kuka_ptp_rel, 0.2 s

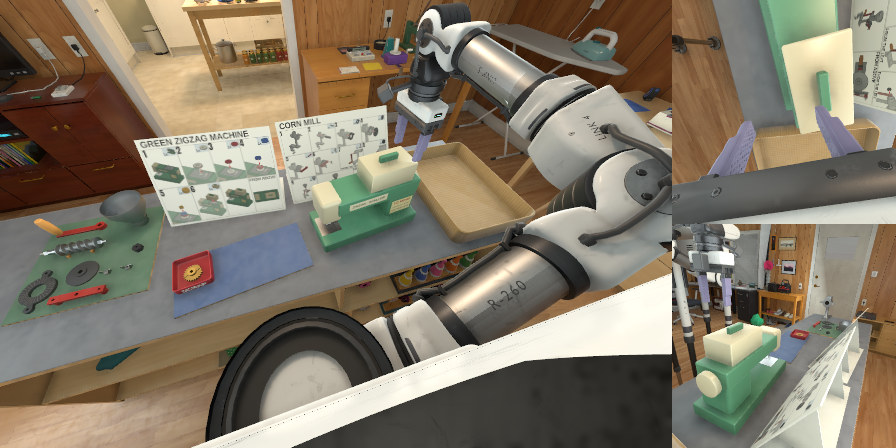R joints 86 112 -83 88 -68 97 88, 655 -331 343, 1 0 -100, 99 11 1, 70. Torso joints 649. Base. Camera 240 -21 672, 58 -17 -80, -29 -96 0

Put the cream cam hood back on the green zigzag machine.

PTP_REL {A1 0.91, A2 0.16, A3 0.42, A4 0.77, A5 0.26, A6 0.06, A7 -0.01}
